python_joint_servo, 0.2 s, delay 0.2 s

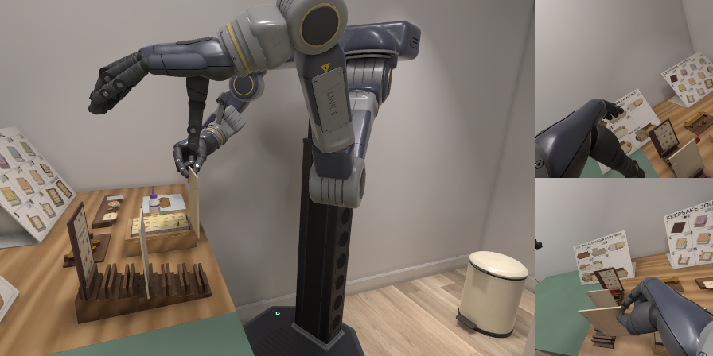R joints 55 40 -109 132 -13 -76 125, 424 -25 202, 44 69 -57, 84 -54 -1, 0, tips 15 42 123, 17 54 125, 7 45 63, -10 43 56, -22 42 51. L joints 19 56 -2 83 57 -94 -23, 599 178 338, 20 -45 -87, -73 52 -44, 96, tips 15 12 123, 21 -106 124, 4 -106 125, -13 -107 122, -28 -104 102. Torso joints 593. Base. Camera 781 568 371, -69 -67 -25, -70 71 2
right.servo_j([0.966, 0.702, -1.907, 2.309, -0.221, -1.334, 2.185])
right.gripper.move(0.000)
right.move_thumb(0.015, 0.042, 0.123)
right.move_index(0.017, 0.054, 0.125)
right.move_middle(0.007, 0.045, 0.063)
right.move_ring(-0.010, 0.043, 0.056)
right.move_little(-0.022, 0.042, 0.051)
left.servo_j([0.334, 0.972, -0.028, 1.443, 0.996, -1.633, -0.394])
left.gripper.move(0.096)
left.move_thumb(0.015, 0.012, 0.123)
left.move_index(0.021, -0.106, 0.124)
left.move_middle(0.004, -0.106, 0.125)
left.move_ring(-0.013, -0.107, 0.122)
left.move_little(-0.028, -0.104, 0.102)
torso.move(0.593)
base.move(0.000, 0.000, 0.000)

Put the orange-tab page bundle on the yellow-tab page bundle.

right.servo_j([1.184, 0.855, -1.753, 2.403, 0.274, -1.310, 2.101])
right.move_thumb(0.017, 0.063, 0.114)
right.move_index(0.020, 0.033, 0.114)
right.move_middle(0.007, 0.045, 0.062)
right.move_ring(-0.010, 0.044, 0.056)
left.servo_j([0.334, 0.973, -0.029, 1.440, 0.995, -1.631, -0.396])
